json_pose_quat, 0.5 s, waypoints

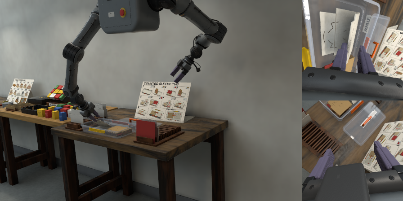R 390 71 1141, -39 56 -74, 53 79 32, 94. L 31 469 897, 66 9 -74, 74 9 67, 26. Base. Camera -1108 -1337 1398, 66 73 -19, 73 -68 -6
{"right": {"position": [0.390, 0.071, 1.141], "rotation": [0.271, -0.219, -0.905, -0.242], "gripper": 0.094}, "left": {"position": [0.031, 0.469, 0.897], "rotation": [0.236, 0.617, 0.700, 0.270], "gripper": 0.026}, "base": [0.000, 0.000, 0.000]}

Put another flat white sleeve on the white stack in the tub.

{"right": {"position": [0.389, 0.071, 1.141]}, "left": {"position": [0.010, 0.467, 0.852], "rotation": [0.168, 0.639, 0.726, 0.191]}}
